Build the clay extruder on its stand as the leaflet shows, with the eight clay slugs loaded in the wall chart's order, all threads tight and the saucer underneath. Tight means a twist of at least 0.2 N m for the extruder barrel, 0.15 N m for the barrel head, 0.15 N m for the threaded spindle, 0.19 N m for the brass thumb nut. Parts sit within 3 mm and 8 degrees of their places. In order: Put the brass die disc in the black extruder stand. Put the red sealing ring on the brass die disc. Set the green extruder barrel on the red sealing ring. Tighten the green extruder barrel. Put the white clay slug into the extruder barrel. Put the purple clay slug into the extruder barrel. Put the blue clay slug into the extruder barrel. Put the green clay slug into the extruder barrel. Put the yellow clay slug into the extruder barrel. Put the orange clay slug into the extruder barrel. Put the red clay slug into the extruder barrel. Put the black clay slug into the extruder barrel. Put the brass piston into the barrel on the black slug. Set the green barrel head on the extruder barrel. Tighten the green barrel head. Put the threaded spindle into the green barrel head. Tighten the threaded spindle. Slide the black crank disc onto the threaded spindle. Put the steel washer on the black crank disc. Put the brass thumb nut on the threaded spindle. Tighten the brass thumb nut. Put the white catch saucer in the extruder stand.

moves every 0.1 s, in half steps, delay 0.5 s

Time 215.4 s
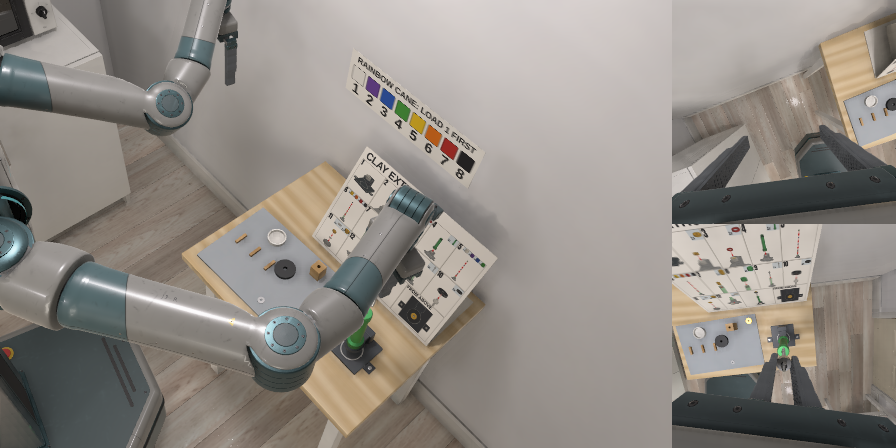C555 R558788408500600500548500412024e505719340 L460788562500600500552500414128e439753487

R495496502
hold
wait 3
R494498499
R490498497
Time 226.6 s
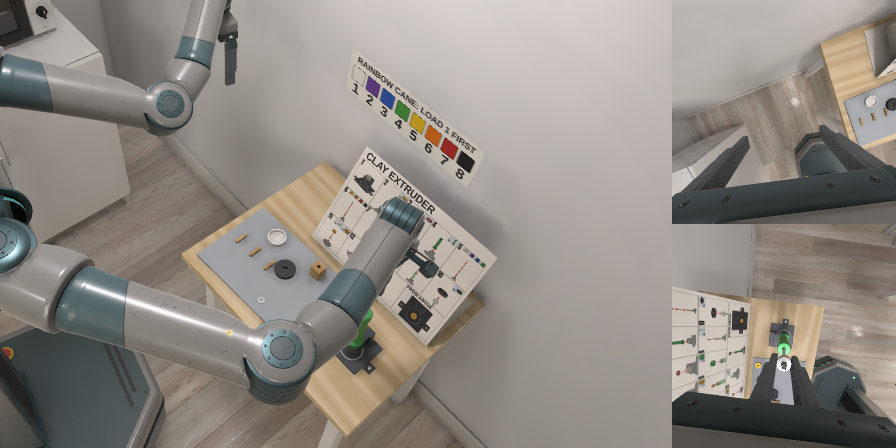C555 R555793406500600500414500449024e504723337 L460788562500600500552500414128e439753487

R497496501500648500500
R497496501498648499500
R497496501498646499500
R497496501498646499500e501502507
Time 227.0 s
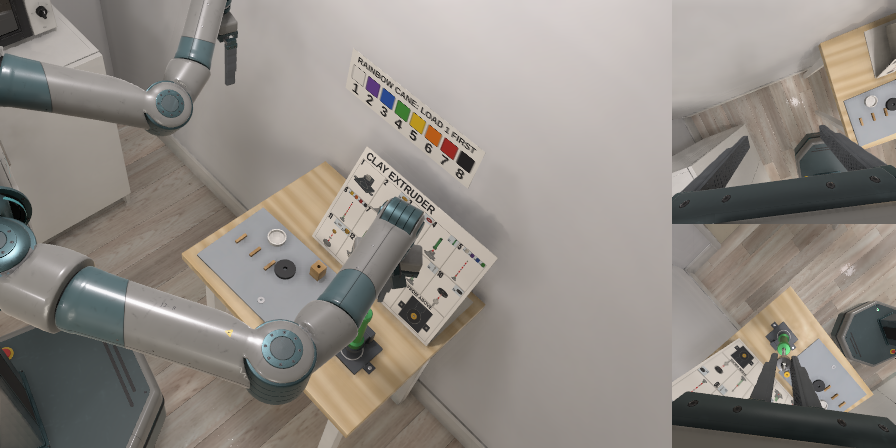C555 R555793406500600500402500517024e504723337 L460788562500600500552500414128e439753487

R497496501499648497500
R497496501499648497500
R497496501498648499500
R497496501500648500500
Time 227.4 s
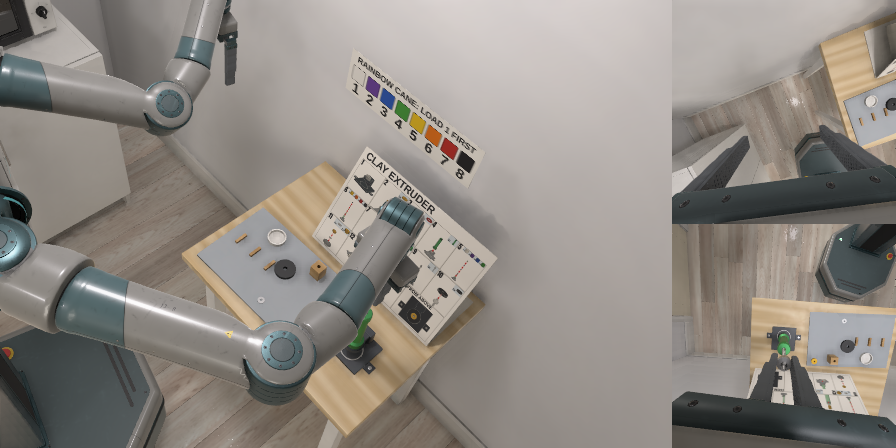C555 R555793406500600500453500588024e504724337 L460788562500600500552500414128e439753487

R497496501500648500500e503498508
R497496501500648500500
R497496501498648499500
R497496501498648499500
